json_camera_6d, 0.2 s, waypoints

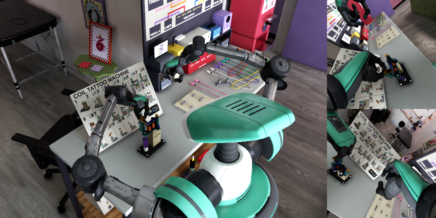R 41 -124 1309, 1 77 64, -85 -33 41, 7, tips 17 31 106, 18 63 108, 7 44 74, -10 40 66, -22 39 60. L -94 32 1273, 5 75 65, -59 55 -59, 0, tips 6 -37 124, 25 -55 125, 6 -44 72, -9 -40 65, -22 -39 58. Base. Camera 1950, 0 -76 -65
{"right": {"position": [0.041, -0.124, 1.309], "rotation": [-0.525, 0.550, -0.649, -0.851, -0.333, 0.406], "gripper": 0.007, "thumb": [0.017, 0.031, 0.106], "index": [0.018, 0.063, 0.108], "middle": [0.007, 0.044, 0.074], "ring": [-0.010, 0.040, 0.066], "little": [-0.022, 0.039, 0.060]}, "left": {"position": [-0.094, 0.032, 1.273], "rotation": [0.809, 0.354, -0.469, -0.586, 0.553, -0.592], "gripper": 0.000, "thumb": [0.006, -0.037, 0.124], "index": [0.025, -0.055, 0.125], "middle": [0.006, -0.044, 0.072], "ring": [-0.009, -0.040, 0.065], "little": [-0.022, -0.039, 0.058]}, "base": [0.000, 0.000, 0.000]}

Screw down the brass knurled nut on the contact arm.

{"right": {"position": [0.041, -0.124, 1.309], "rotation": [-0.525, 0.550, -0.649, -0.851, -0.333, 0.406], "gripper": 0.007, "thumb": [0.017, 0.031, 0.107], "index": [0.018, 0.063, 0.108], "middle": [0.007, 0.044, 0.074], "ring": [-0.010, 0.041, 0.065], "little": [-0.021, 0.039, 0.059]}, "left": {"position": [-0.094, 0.031, 1.273], "rotation": [0.809, 0.354, -0.470, -0.586, 0.553, -0.592], "gripper": 0.000, "thumb": [0.003, -0.035, 0.124], "index": [0.028, -0.058, 0.125], "middle": [0.006, -0.044, 0.072], "ring": [-0.009, -0.040, 0.064], "little": [-0.021, -0.039, 0.058]}, "base": [0.000, 0.000, 0.000]}
